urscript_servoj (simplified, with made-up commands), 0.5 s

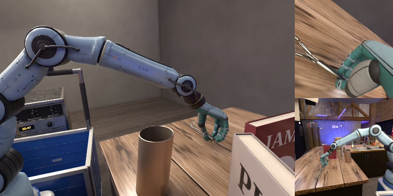R joints -83 16 25 74 -2 27 -2, 332 790 46, 6 1 -100, 7 100 1, 13, tips 18 39 148, 25 70 149, 5 70 149, -15 65 145, -33 68 130. Camera 863 393 399, -93 24 -27, 27 96 -5
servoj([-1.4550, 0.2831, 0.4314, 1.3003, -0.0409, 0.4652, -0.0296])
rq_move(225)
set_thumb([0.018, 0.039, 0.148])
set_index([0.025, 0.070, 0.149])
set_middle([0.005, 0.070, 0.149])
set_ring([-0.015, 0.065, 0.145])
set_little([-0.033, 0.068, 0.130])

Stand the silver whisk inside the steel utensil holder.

servoj([-1.5963, 0.2654, 0.4102, 1.2166, -0.7131, 0.7020, 0.3609])
rq_move(255)
set_thumb([0.019, 0.047, 0.146])
set_index([0.025, 0.065, 0.147])
set_middle([0.005, 0.068, 0.148])
set_ring([-0.014, 0.064, 0.144])
